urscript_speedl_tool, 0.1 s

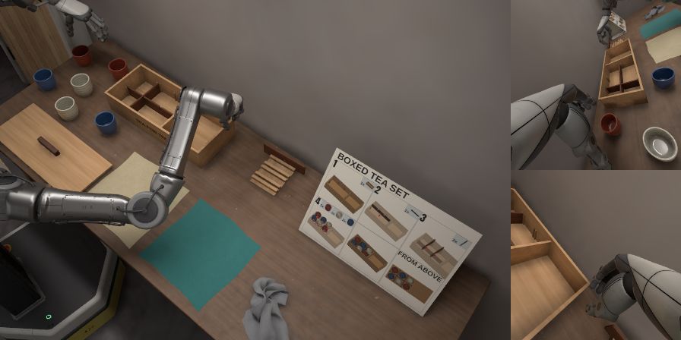R -108 1165 984, -1 100 0, 30 0 96, 25, tips 15 30 135, 26 72 135, 7 71 135, -11 44 71. L -619 1097 1326, 0 100 0, -99 0 15, 104, tips 9 10 133, 25 -112 135, 6 -113 135, -11 -113 131. Base. Camera 1300, -2 83 56, 100 2 0

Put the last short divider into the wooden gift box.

speedl(in_tool([-0.173, -0.017, 0.006, 0.00, 0.00, 0.54]), a=5) # right
rq_move(192) # right
set_thumb([0.000, 0.000, 0.000]) # right
set_index([0.000, 0.000, 0.000]) # right
set_middle([0.000, 0.000, 0.000]) # right
set_ring([0.000, 0.000, 0.000]) # right
speedl(in_tool([0.000, 0.000, 0.000, 0.00, 0.00, 0.00]), a=5) # left
rq_move(0) # left
set_thumb([0.000, 0.000, 0.000]) # left
set_index([0.000, 0.000, 0.000]) # left
set_middle([0.000, 0.000, 0.000]) # left
set_ring([0.000, 0.000, 0.000]) # left
set_base([0.000, 0.000, 0.00])
